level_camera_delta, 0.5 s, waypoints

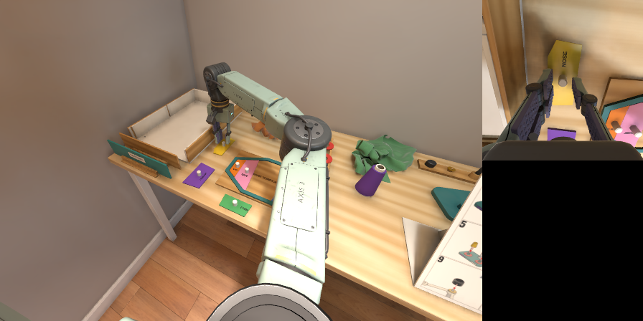R -72 469 615, 1 100 -1, 92 -1 -39, 28. Base. Camera 509, 0 69 72, 100 0 0

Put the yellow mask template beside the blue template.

R501515500500500500500 B500500500
